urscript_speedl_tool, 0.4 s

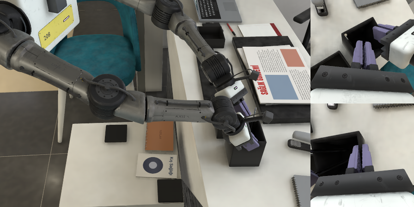R 303 846 747, 63 78 1, 2 0 -100, 6. L 287 804 835, 52 64 -57, -64 -15 -75, 5. Base. Camera 1707, 0 67 74, 100 -1 0

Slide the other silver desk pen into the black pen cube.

speedl(in_tool([0.000, 0.000, 0.000, 0.00, 0.00, 0.00]), a=5) # right
rq_move(255) # right
speedl(in_tool([0.000, 0.000, 0.000, 0.00, 0.00, 0.00]), a=5) # left
rq_move(205) # left
set_base([0.000, 0.000, 0.000])
